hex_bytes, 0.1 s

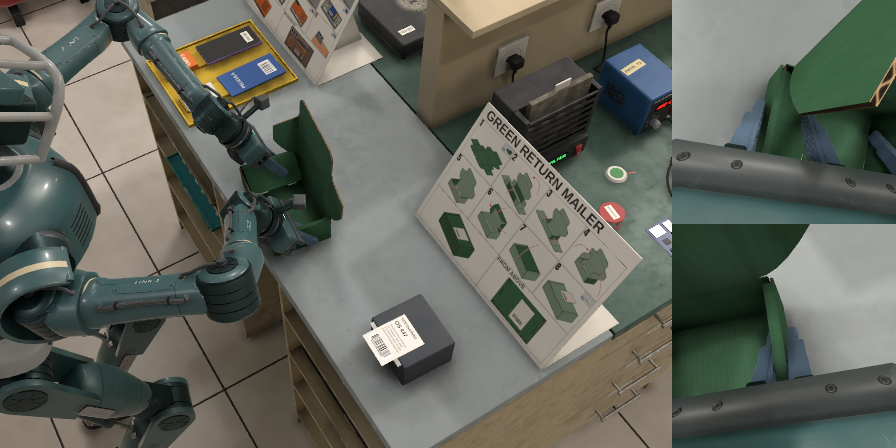R -74 1395 958, 58 77 24, 39 0 -92, 9. L -145 1366 1126, 56 83 6, 40 -20 -90, 42. Base. Camera 2278, -1 82 58, 100 1 0

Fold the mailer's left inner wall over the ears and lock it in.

800800800800800800F5D7E97EE82F87984585BB35800800800
